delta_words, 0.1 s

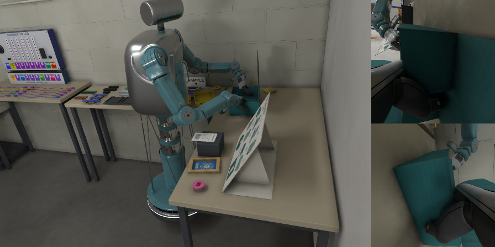R 276 775 1522, 63 77 4, 16 -17 97, 3, tips 13 40 122, 21 57 124, 5 58 124. L 344 789 1774, 63 74 -24, 32 3 95, 0, tips 14 -36 124, 20 -48 124, 4 -49 122. Base. Camera 811, -6 47 88, 99 12 0

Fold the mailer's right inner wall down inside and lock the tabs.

R left 1 down 3 away 1 tipnear 1 close 3t504520492i499485494m500493497 L near 1 tipaway 0t505463481i498524486m501507496 B500500500
